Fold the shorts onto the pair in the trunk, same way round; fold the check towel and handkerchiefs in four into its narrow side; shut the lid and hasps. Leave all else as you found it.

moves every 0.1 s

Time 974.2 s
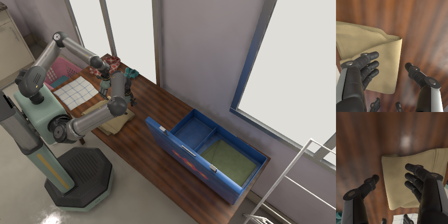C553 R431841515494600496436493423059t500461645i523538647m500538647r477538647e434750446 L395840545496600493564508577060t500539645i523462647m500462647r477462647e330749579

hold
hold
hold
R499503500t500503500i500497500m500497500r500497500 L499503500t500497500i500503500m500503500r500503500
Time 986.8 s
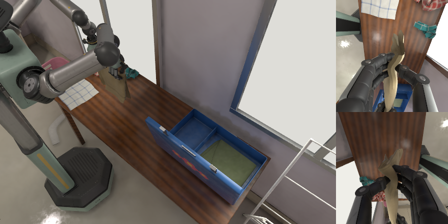C553 R429762515500600500436500423006t500489642i523509645m500513647r477509647e437666446 L393763544500600500563500577006t500513642i523497646m500489647r477493645e333666580

hold
hold
hold
hold
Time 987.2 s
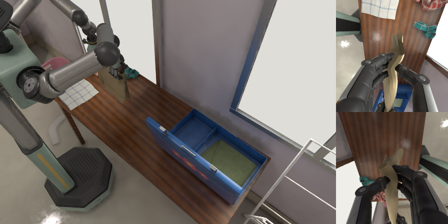C553 R429762515500600500436500423006t500489642i523509645m500513647r477509647e437666446 L393763544500600500563500577006t500513642i523497646m500489647r477493645e333666580

hold
hold
hold
hold
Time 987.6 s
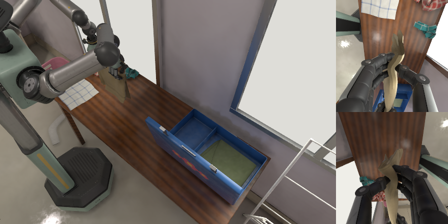C553 R429762515500600500436500423006t500489642i523509645m500513647r477509647e437666446 L393763544500600500563500577006t500513642i523497646m500489647r477493645e333666580

hold
hold
hold
hold
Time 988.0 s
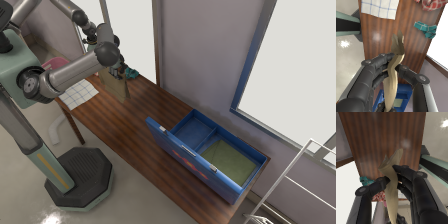C553 R429762515500600500436500423006t500489642i523509645m500513647r477509647e437666446 L393763544500600500563500577006t500513642i523497646m500489647r477493645e333666580

hold
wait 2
B500498500
B502494500
B504489500
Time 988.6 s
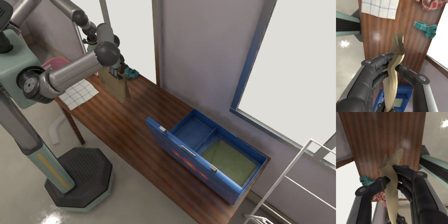C553 R429762515501600500436500423006t500489642i523509645m500513647r477509647e438666445 L394763543501600500563500577006t500513642i523497646m500489647r477493645e334666580

B505484500
B506479499
B508474499
B510468499
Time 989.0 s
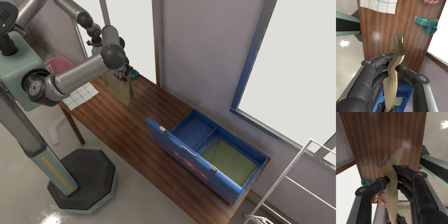C553 R437762510501600499436500423006t500489642i523509645m500513647r477509647e446666440 L402763539501600500563500577006t500513642i523497646m500489647r477493645e342666575

B512464499
B513461499
B514456498
B515451498
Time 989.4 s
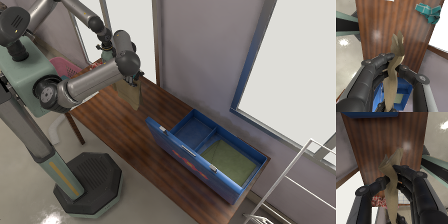C553 R453762500501600499436500423006t500489642i523509645m500513647r477509647e462666430 L418763529501600500564500577006t500513642i523497646m500489647r477493645e359666565

B516449499
B517446499
B518443498
B519439498
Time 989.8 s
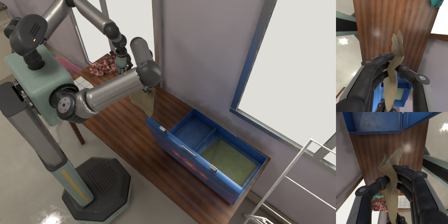C553 R475762486501600500435500424006t500489642i523509645m500513647r477509647e483666416 L440763515501600500564500577006t500513642i523497646m500489647r477493645e381666552

B520438498
B520435498
B521434498
B521433498
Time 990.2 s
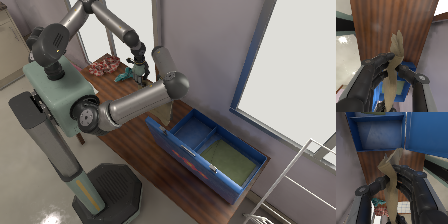C553 R501762470500600500435500424006t500489642i523509645m500513647r477509647e508666400 L466763499500600500565500576006t500513642i523497646m500489647r477493645e407666536

B521433498
B521432498
B521433498
B521433498
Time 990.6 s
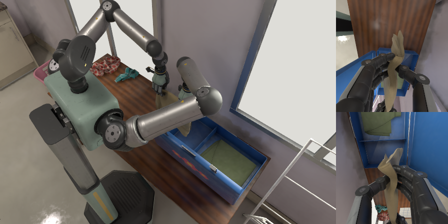C553 R528762452500600500434500425006t500489642i523509645m500513647r477509647e535666383 L493763482500600500565500576006t500513642i523497646m500489647r477493645e434666520

B521434498
B520435498
B519438498
B519439498
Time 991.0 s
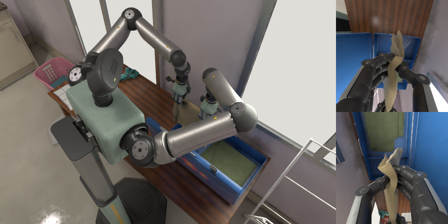C553 R554762435500600500434500425006t500489642i523509645m500513647r477509647e560666366 L519763465500600500566500576006t500513642i523497646m500489647r477493645e460666503

B518443498
B518445498
B516449498
B515452498
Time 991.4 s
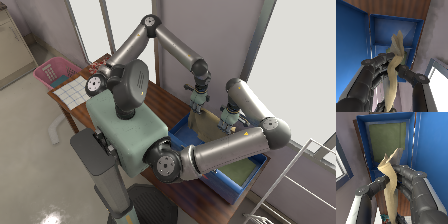C553 R576762421500600500433500425006t500489642i523509645m500513647r477509647e581666351 L541763450500600500566500575006t500513642i523497646m500489647r477493645e482666489

B514455499
B513460499
B511464499
B510469499
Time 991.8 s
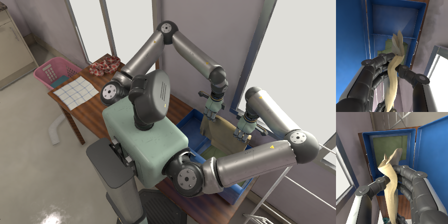C553 R592762410500600500433500426006t500489642i523509645m500513647r477509647e597666340 L558763440500600500566500575006t500513642i523497646m500489647r477493645e498666479

B508473499
R497498501 B507478499
B505484500
B504489500
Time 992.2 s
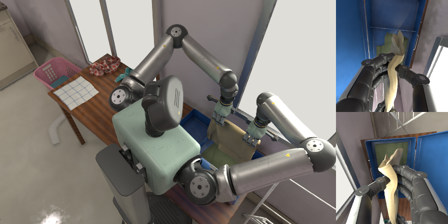C553 R601762404500600500433500426006t500489642i523509645m500513647r477509647e606666335 L567763434500600500566500575006t500513642i523497646m500489647r477493645e507666473

B502494500
hold
hold
hold
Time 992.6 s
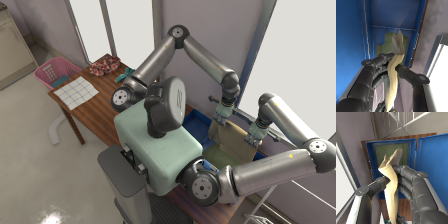C553 R602762403500600500433500426006t500489642i523509645m500513647r477509647e607666334 L568763433500600500566500575006t500513642i523497646m500489647r477493645e509666472

hold
hold
hold
hold
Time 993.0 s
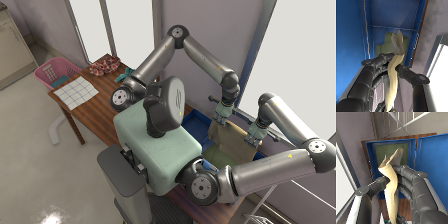C553 R602762403500600500433500426006t500489642i523509645m500513647r477509647e607666334 L568763433500600500566500575006t500513642i523497646m500489647r477493645e509666472

hold
hold
hold
hold
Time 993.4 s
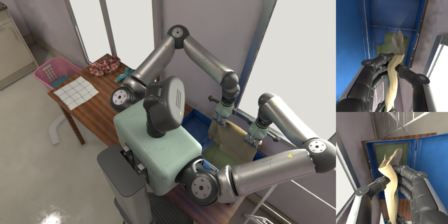C553 R602762403500600500433500426006t500489642i523509645m500513647r477509647e607666334 L568763433500600500566500575006t500513642i523497646m500489647r477493645e509666472

hold
hold
hold
hold
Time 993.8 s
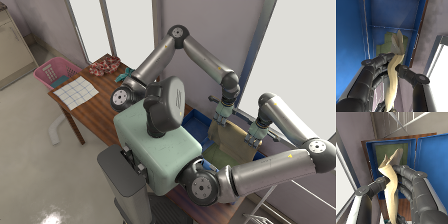C553 R602762403500600500433500426006t500489642i523509645m500513647r477509647e607666334 L568763433500600500566500575006t500513642i523497646m500489647r477493645e509666472

hold
hold
hold
hold
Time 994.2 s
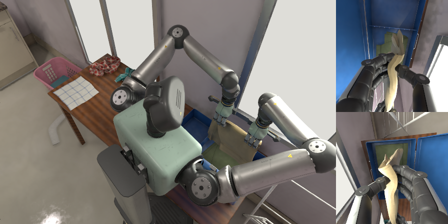C553 R602762403500600500433500426006t500489642i523509645m500513647r477509647e607666334 L568763433500600500566500575006t500513642i523497646m500489647r477493645e509666472

hold
hold
hold
hold
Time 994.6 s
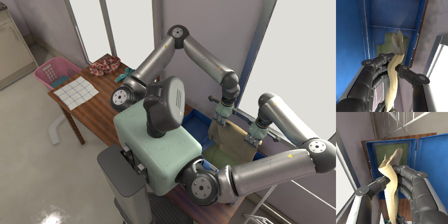C553 R602762403500600500433500426006t500489642i523509645m500513647r477509647e607666334 L568763433500600500566500575006t500513642i523497646m500489647r477493645e509666472

hold
hold
R497500497 L498500498
R497501495 L497501495
